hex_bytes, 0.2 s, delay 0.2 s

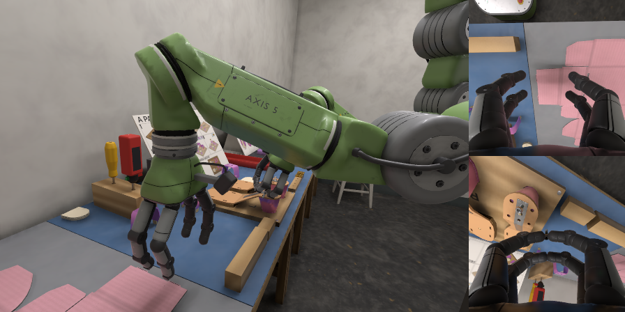R 80 253 592, -40 91 12, 2 14 -99, 3, tips 18 -10 131, 18 9 131, -18 7 130, -18 -7 130. L -77 233 316, 0 100 1, -45 1 -89, 68, tips 19 42 147, 18 -42 147, -18 -42 146, -18 42 147. Base. Camera 347, 1 26 97, 100 -4 0

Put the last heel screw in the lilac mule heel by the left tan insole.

86B73B7FB66E9055CEFFF80080080080080080080080080080080080080080080080080080076B800800800800800800800800800800800800800800800
